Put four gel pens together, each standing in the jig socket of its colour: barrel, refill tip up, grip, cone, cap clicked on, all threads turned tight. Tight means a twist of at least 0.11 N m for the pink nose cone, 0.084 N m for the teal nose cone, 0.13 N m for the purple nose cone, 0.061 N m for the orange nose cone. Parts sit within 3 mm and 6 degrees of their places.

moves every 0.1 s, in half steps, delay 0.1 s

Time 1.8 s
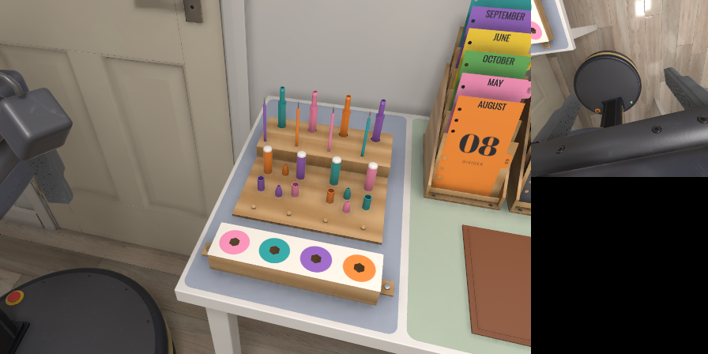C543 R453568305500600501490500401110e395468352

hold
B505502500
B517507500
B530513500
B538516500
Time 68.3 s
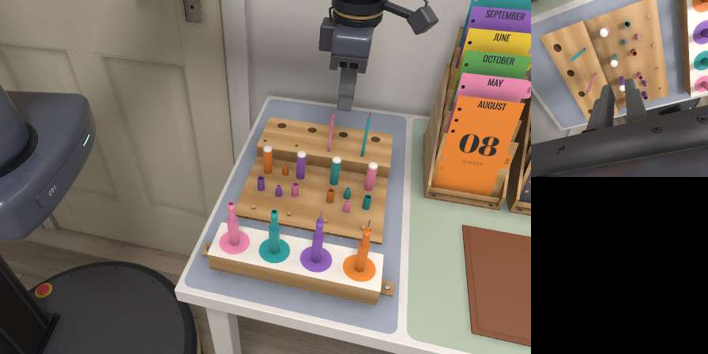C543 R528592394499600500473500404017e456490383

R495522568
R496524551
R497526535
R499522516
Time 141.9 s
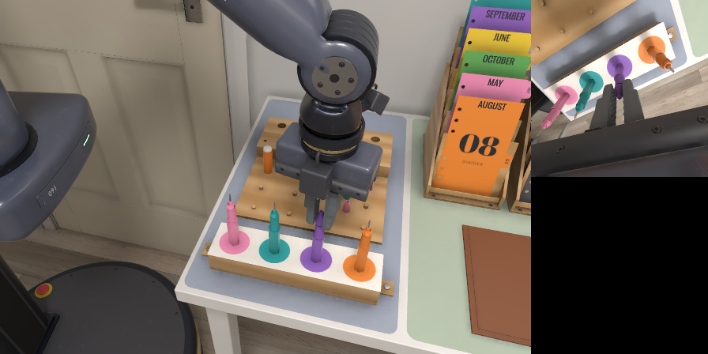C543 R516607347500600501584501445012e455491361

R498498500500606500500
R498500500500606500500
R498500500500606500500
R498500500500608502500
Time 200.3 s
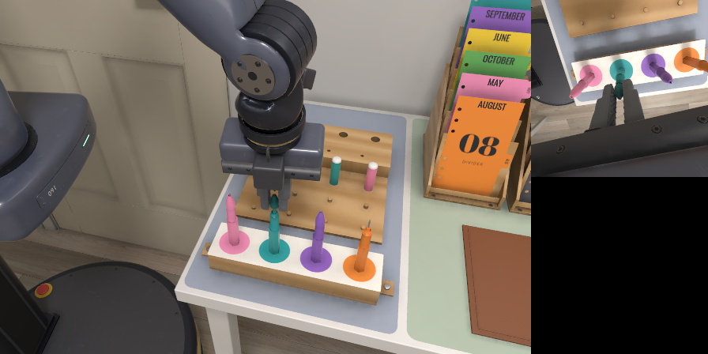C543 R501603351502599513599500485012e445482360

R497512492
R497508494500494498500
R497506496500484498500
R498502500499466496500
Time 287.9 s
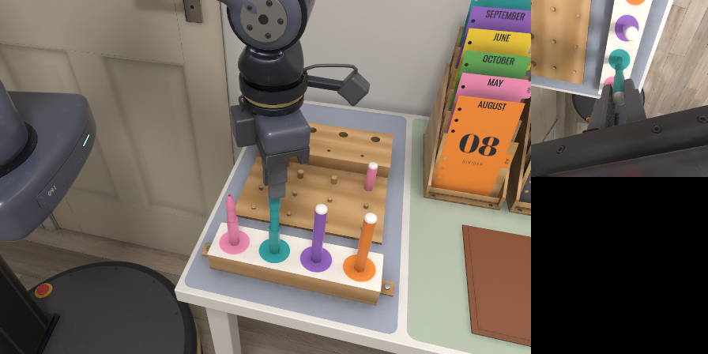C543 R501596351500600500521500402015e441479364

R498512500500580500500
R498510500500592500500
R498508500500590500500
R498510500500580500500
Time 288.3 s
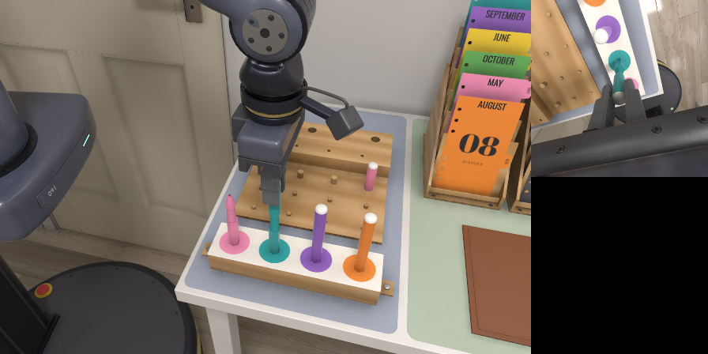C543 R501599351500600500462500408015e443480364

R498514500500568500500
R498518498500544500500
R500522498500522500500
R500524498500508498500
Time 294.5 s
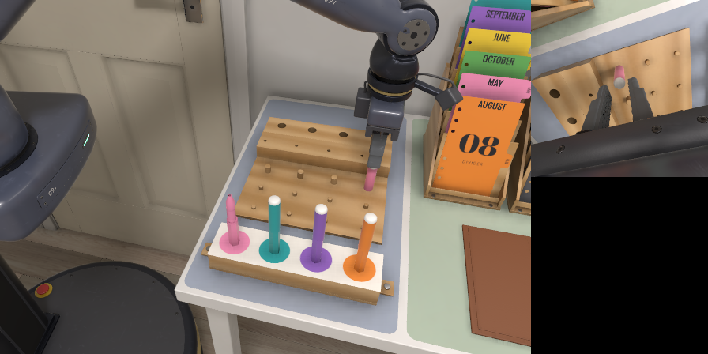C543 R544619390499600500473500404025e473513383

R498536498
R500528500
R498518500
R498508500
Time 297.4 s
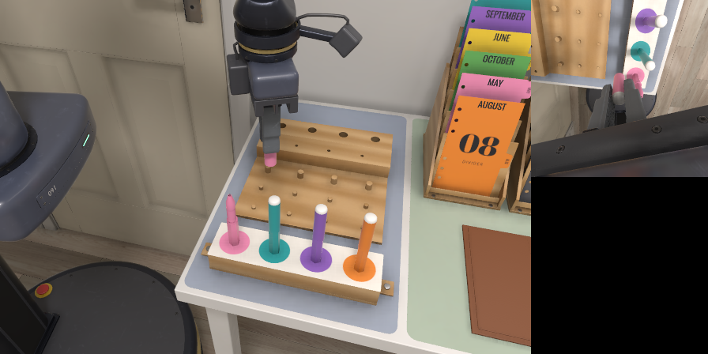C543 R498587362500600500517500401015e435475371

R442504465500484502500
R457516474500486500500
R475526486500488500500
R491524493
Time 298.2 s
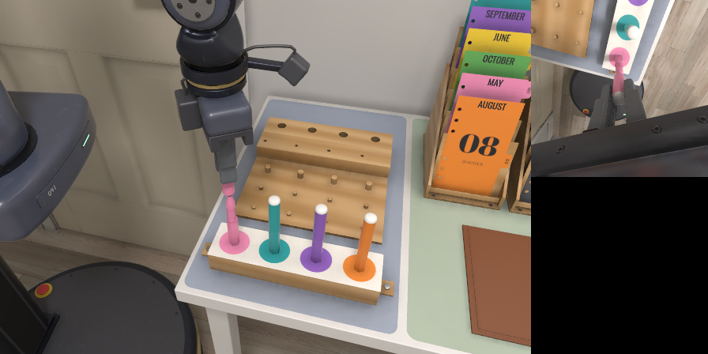C543 R486593355500600500530500405015e429472367

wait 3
R500498498
hold
R500500498
hold
hold
R498508500
R498516502500502500500
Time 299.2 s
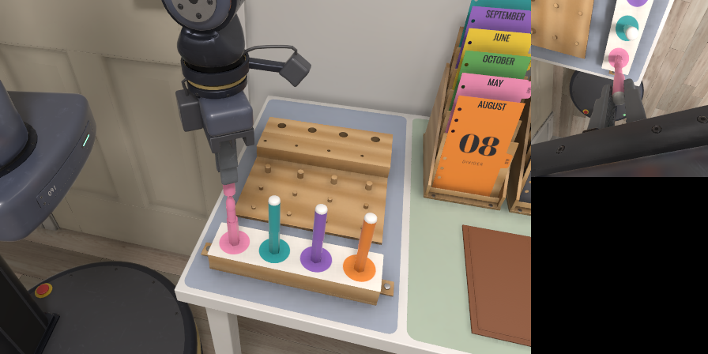C543 R486593355500600500530500405015e429472367

R500520502500516500500
R500518500500536500500
R498514498500560500500
R498512498500582500500
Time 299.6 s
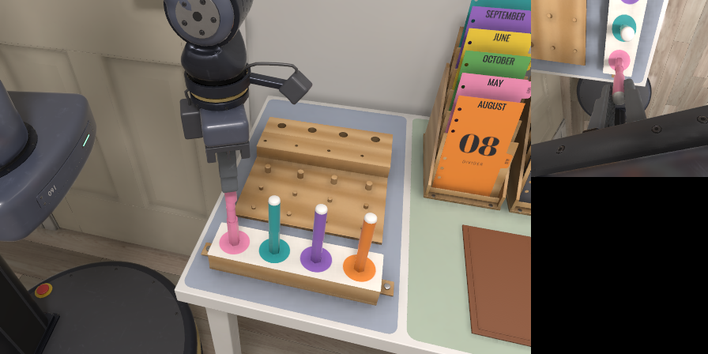C543 R486597355500600500512500401015e432474367

R498510500500592500500
R498510500500590500500
R498516500500582500500
R498522500500568500500
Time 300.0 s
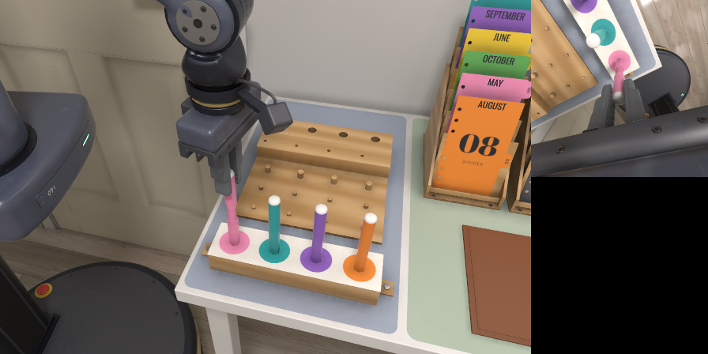C543 R486599355499600500447500415015e433474367

R500520500500544500500
R498528498500522500500
R498536498
R498538500500502500500
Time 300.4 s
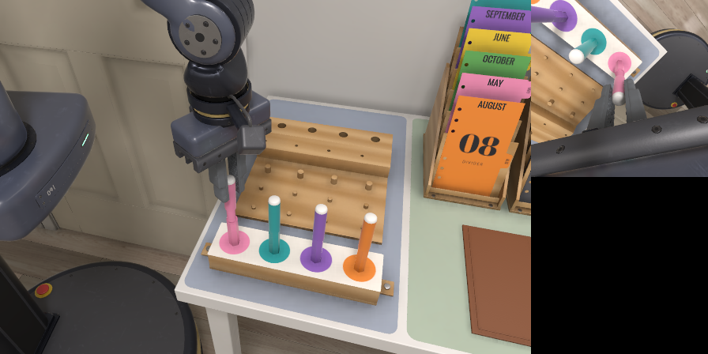C543 R486603355499600500425500433015e436476366

R498522500
R498518500
R498516500
R496518503
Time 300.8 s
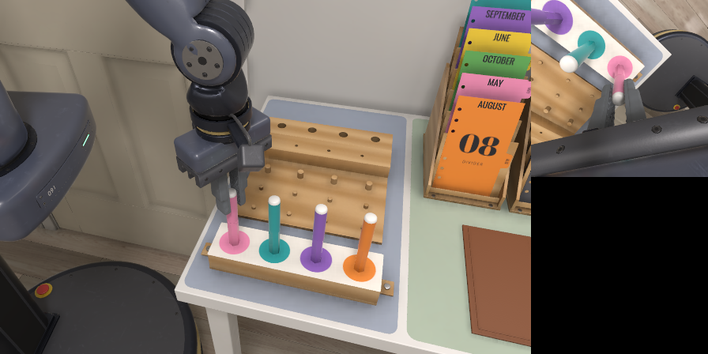C543 R486607355500600499425500434015e440478365

R496520503
hold
R496510501
R494500501
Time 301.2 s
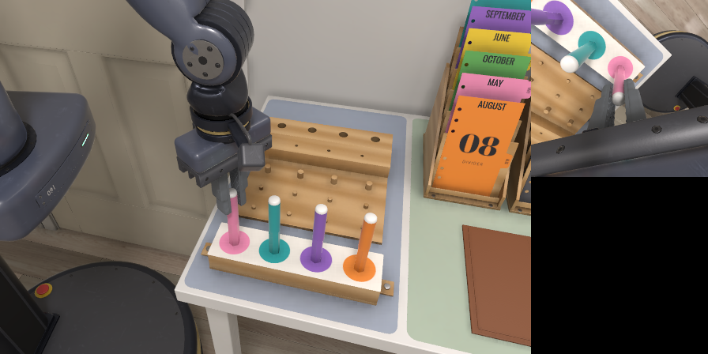C543 R486607355500600499425500434015e440478365

R496492501503500504500
R496486503
R496486503
R496490501
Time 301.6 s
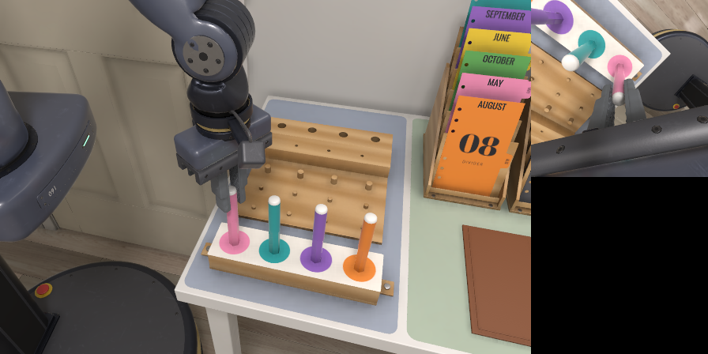C543 R486606355500600499425499434015e439478365

hold
hold
hold
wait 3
R498504500
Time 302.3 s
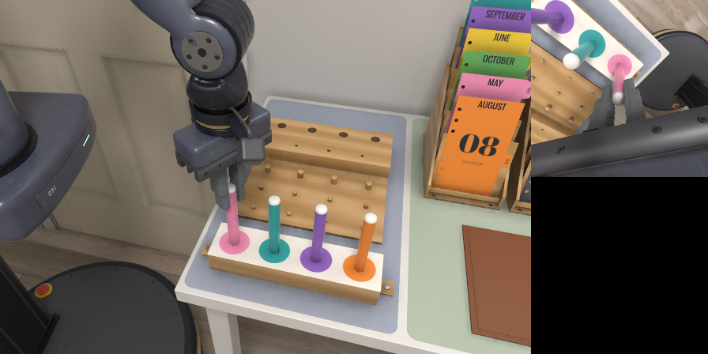C543 R486605355500600499425499434015e438477366

R498508500
R498510500
R496506501502500502510
R496504501
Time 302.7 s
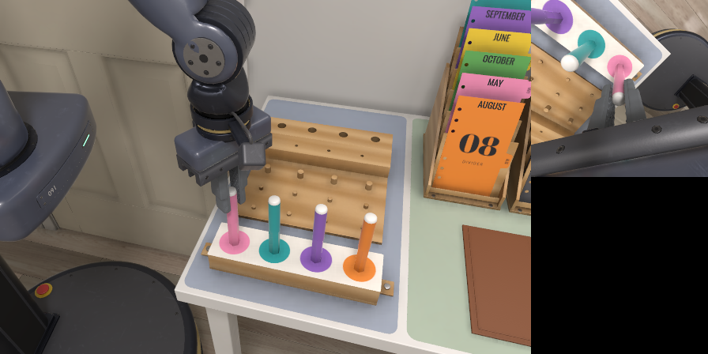C543 R486606355499600500425499434016e440478365

R500500500500500500500
hold
hold
R498500500
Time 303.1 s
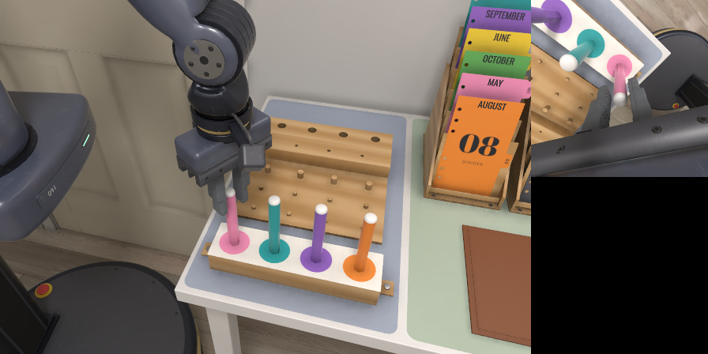C543 R486607355499600500425499434025e440478365

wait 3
R498482498
R498462498500500500540
R496438501500500500540
R492418501500500500540
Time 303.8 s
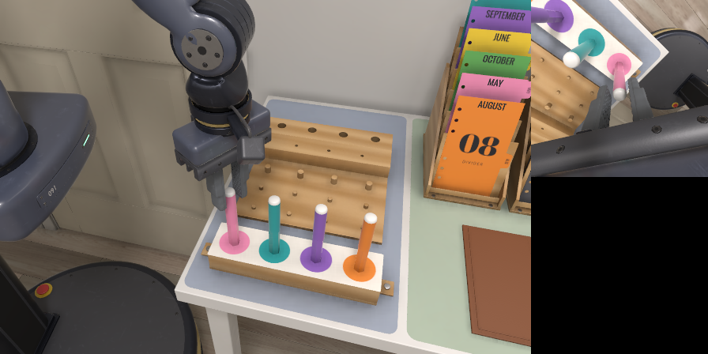C543 R486604355499600500425499434025e437476366

R480412503500500500540
R470414505500500500536
R465426508
R463442508
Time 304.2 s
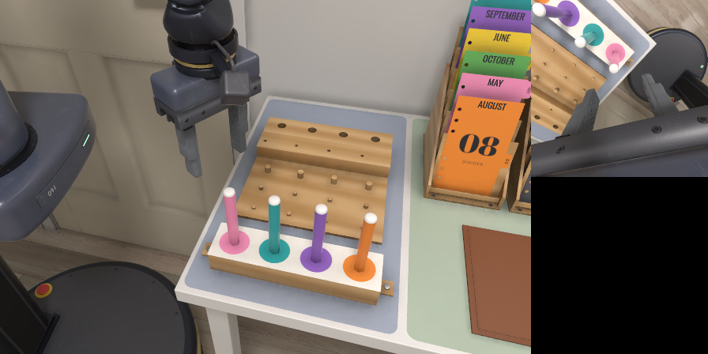C543 R482585356500600500425500434063e421469369

R467456507
R473470506
R480488503
R488502502
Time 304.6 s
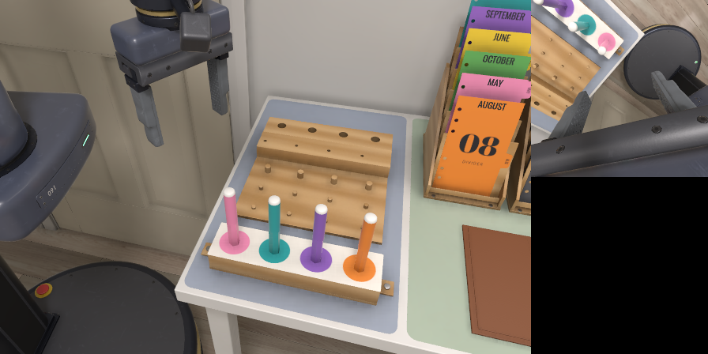C543 R475575358500600500425500434081e409466372

hold
hold
hold
hold
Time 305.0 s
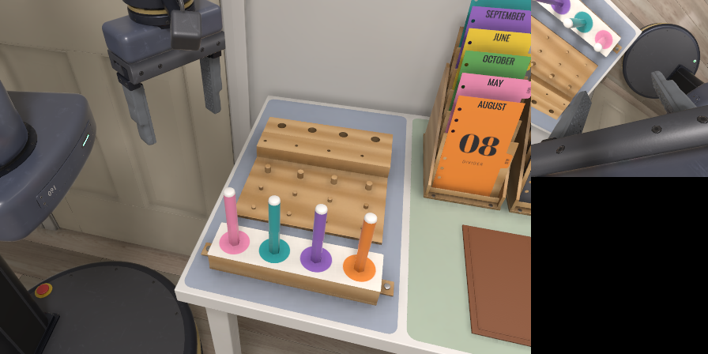C543 R474575358499600500425499434081e408466372

hold
hold
hold
hold
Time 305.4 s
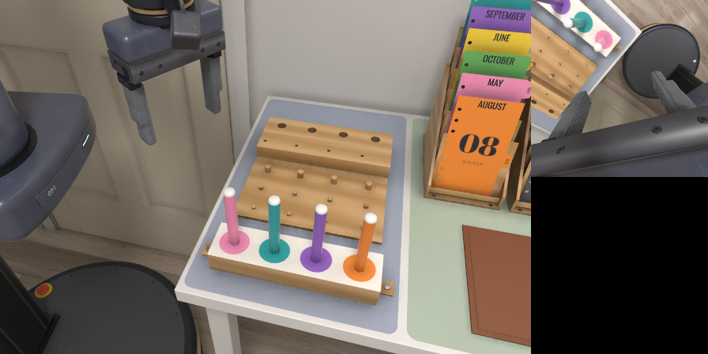C543 R474575358499600500425499434081e408466372

hold
hold
hold
hold
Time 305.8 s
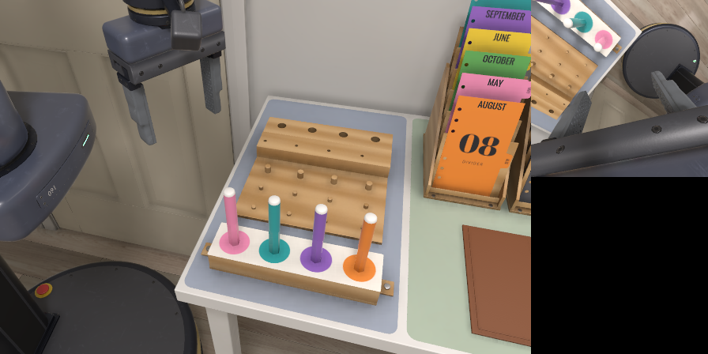C543 R474575358499600500425499434081e408466372

done
